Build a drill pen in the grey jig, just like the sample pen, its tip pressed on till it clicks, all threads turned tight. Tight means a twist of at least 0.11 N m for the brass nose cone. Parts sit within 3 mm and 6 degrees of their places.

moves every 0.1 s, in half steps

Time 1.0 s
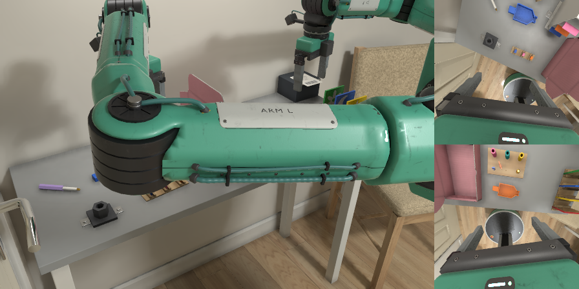C533 R565613500501600500569500573110e642571550 L460608439501600499569500573110e478564348

R503498500 L503498500500500500460
R512498506 L494504502501498502460
R525496513 L482516506502494506460
R546494527 L463532514505488509460
R567492542 L443548521505482514463
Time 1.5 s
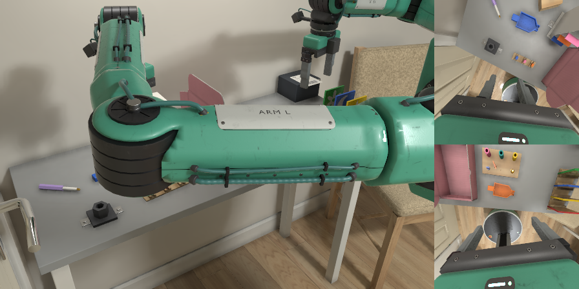C533 R570613503500600500569500573110e648571552 L455612440497600501565501576047e478566349

R583490552 L427562526508478517500
R591488556 L415572530510476520500
R592488558 L408578531510474523500e496528538
R591488556 L406580532511472524500e499530544
R589490553 L406578532511472524500e499532551
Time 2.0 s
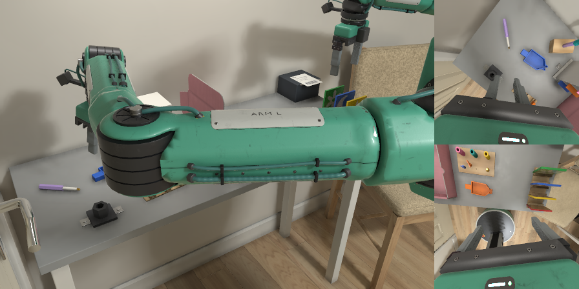C533 R595610520500600499569500573110e678571552 L429634449477597507543504590031e477573358

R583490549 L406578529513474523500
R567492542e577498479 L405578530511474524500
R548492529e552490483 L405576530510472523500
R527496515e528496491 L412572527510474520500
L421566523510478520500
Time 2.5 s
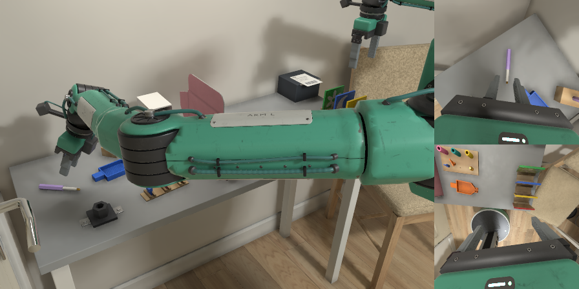C533 R608609528500600499569500573110e698570546 L405655457458590507520502598031e479584375

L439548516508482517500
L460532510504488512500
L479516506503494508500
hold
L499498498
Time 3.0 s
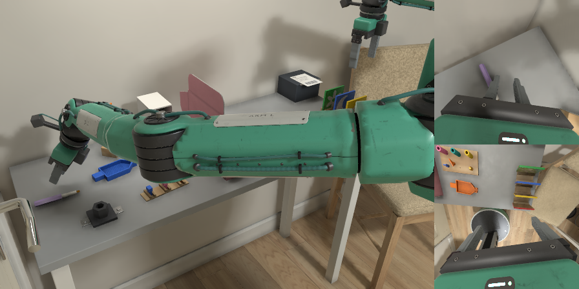C533 R608608528500600499569500573110e698570546 L397661460451587506512500599031e482590385

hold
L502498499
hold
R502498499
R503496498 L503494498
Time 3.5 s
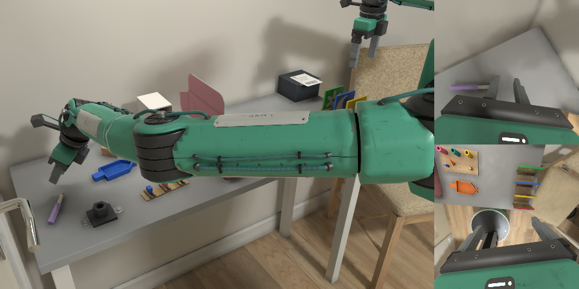C533 R608608528501600499569500573110e698570546 L397661460450587506513500599031e482590386

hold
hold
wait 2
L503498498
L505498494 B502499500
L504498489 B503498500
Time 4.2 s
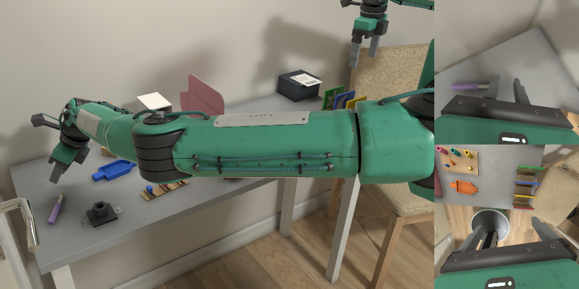C533 R608608528500600500569500573110e698570547 L397661459450587506513500599031e481590385

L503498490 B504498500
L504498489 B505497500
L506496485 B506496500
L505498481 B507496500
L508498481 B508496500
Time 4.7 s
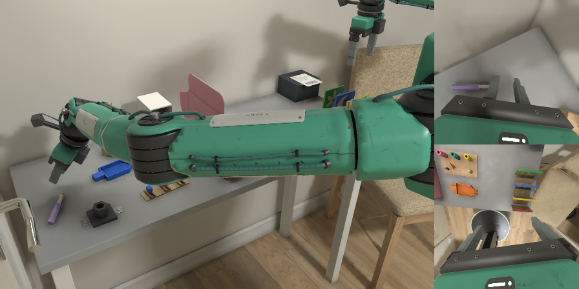C533 R607608531500600499569500573110e697570550 L397661459450587506513500599031e479589383

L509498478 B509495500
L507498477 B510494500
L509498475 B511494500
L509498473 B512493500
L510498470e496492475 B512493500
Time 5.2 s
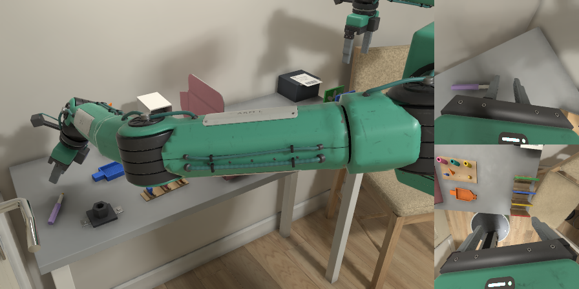C533 R605608537500600499569500573110e695570556 L397661459450587506513500599031e476589381

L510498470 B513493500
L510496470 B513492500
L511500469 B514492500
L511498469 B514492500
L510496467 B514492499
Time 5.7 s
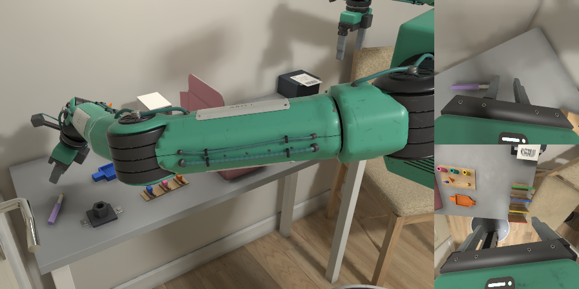C533 R603608545500600499569500573110e693570564 L397661459450587506513500599031e473587380

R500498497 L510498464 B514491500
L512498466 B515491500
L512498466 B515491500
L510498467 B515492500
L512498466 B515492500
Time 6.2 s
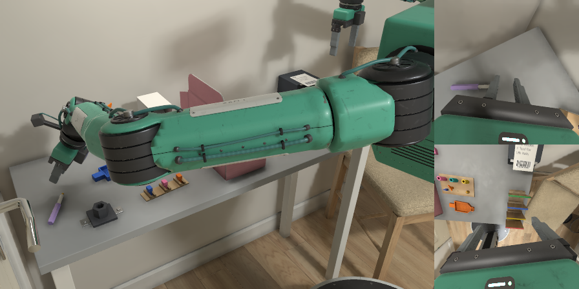C533 R601608554500600499569500573110e690570573 L397661459451587506513500599031e471586379

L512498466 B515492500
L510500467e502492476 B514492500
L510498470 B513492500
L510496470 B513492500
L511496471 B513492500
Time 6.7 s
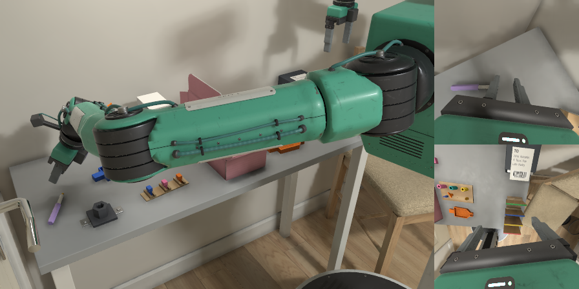C533 R598608562501600499569500573110e688570581 L397661459451587506513500599031e469584379

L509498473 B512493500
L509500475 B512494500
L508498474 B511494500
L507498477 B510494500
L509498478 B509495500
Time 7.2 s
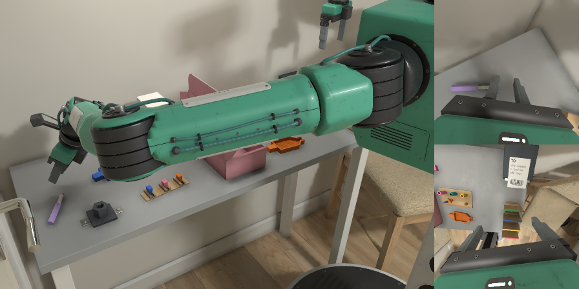C533 R596608569501600499569500573110e686570588 L397661459451587506513500599031e468584379

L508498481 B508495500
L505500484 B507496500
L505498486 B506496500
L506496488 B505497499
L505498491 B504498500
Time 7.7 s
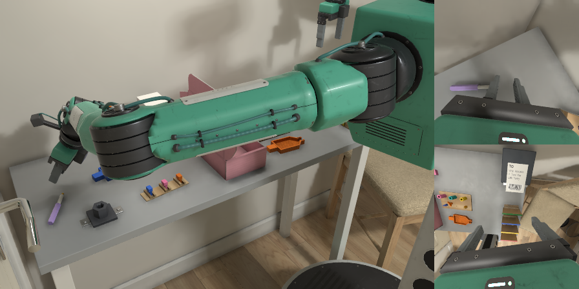C533 R595608573501600499569500573110e685570592 L397661460451587506513500599031e468583379

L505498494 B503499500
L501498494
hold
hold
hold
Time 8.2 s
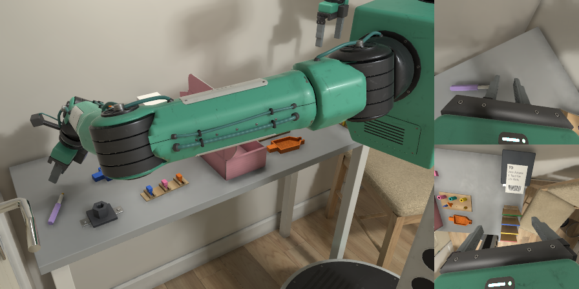C533 R595608574501600500569500573110e684570592 L397661460451587506513500599031e468583379

L502498499
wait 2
L504480495490506497500
L504460489481514492500
L507442482469526486500
L509432475457536480500
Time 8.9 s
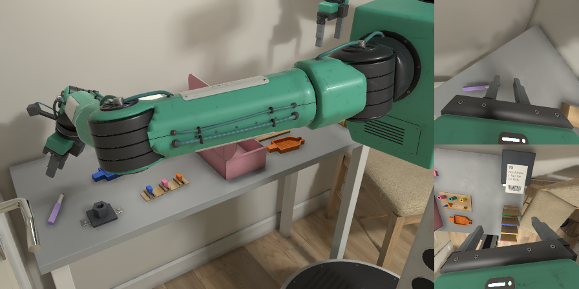C533 R595608574501600500569500573110e684570592 L397654457456590500524512596031e467580380

L511440469446548469500
L512454463437556458500
L512474460434562450500e483480576
L514492459434564445500e484486588
L514516459439562441500e490502591
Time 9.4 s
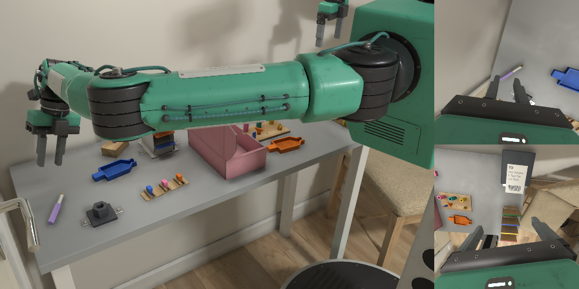C533 R595608574501600500569500573110e684570592 L400644449480593468571536561031e464574394

L512536460446558440500
L509556465456550446500
L508564474466538453500
L507558482477526464500
L506540488486516478500
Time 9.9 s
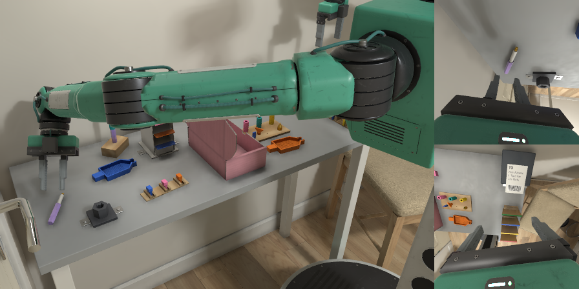C533 R594608574501600500569500573110e684570592 L402657440502577437599507511031e464583415

L504520492493508491500
hold
hold
hold
L502514499
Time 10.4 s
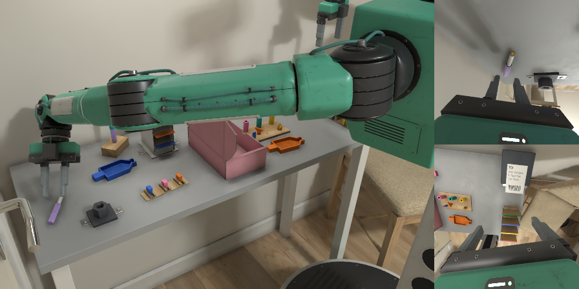C533 R595608574500600500569500573110e684570592 L402661439504574433600500505031e464586417

L500530497503500500500
L500538497
L502534499
L502520499
hold
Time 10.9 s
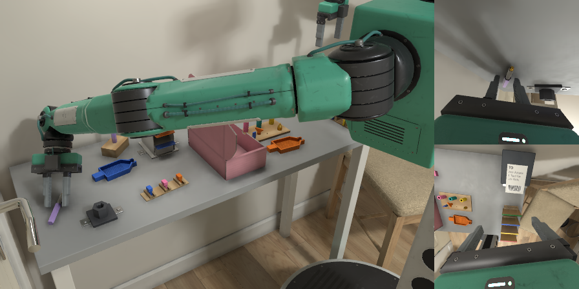C533 R595608574501600499569500573110e684570592 L402669439504575434600500505031e466591420

hold
L503496498500502500468
hold
L502498499
hold
